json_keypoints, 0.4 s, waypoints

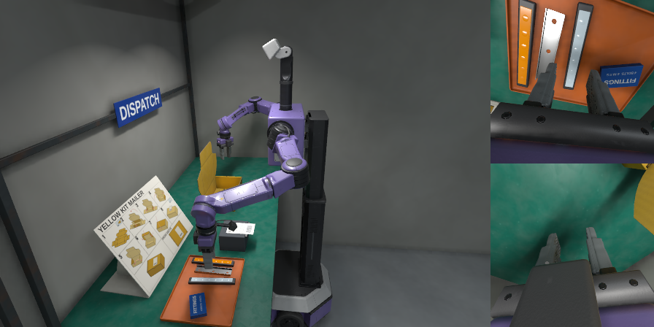R 417 -178 156, 3 0 -100, 66 75 2, 40. L 298 683 100, 0 0 -100, -9 100 0, 44. Base. Camera 37 1464 797, 14 -91 -38, -99 -14 -3
{"right": {"points": [413.2, -178.5, 276.2, 397.3, -200.7, 155.6, 437.0, -156.1, 157.0]}, "left": {"points": [297.9, 683.0, 220.5, 295.0, 715.3, 100.6, 300.8, 651.4, 100.4]}, "base": [0.0, 0.0, 0.000]}

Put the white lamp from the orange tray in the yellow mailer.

{"right": {"points": [413.1, -178.4, 276.2, 397.3, -200.6, 155.6, 437.0, -156.1, 157.0]}, "left": {"points": [296.9, 690.0, 138.7, 294.1, 720.8, 18.8, 299.6, 660.0, 18.6]}}
